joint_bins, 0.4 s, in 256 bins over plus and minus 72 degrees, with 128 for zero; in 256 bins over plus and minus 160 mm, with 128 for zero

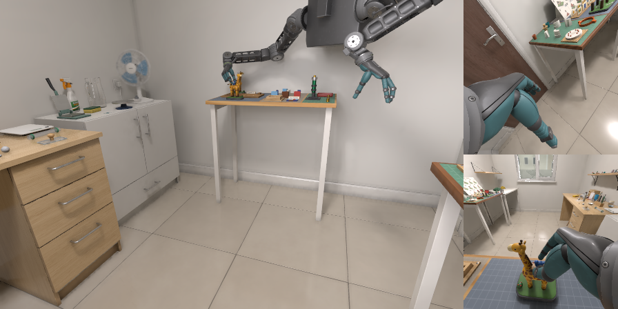R joints -33 54 38 86 109 -84 -43, 318 -544 934, -21 49 -84, 91 42 2, 10, tips 16 29 124, 15 65 125, 7 43 74, -10 40 66. L joints -46 104 7 140 -124 90 -6, 272 409 917, 7 -4 -100, 27 -96 6, 96, tips 15 12 123, 21 -106 124, 4 -106 125, -13 -107 122. Torso joints 406. Base. Camera 1229 984 1063, -47 -81 -34, -86 51 -3

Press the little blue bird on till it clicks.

134 135 120 125 128 120 112 28 128 128 128 128 128 128 128 128 128 128 128 128 128 128 128 128 128 128 128 255 128 128 128 128 128 128 128 128 128 128 128 128 128 128 128 128
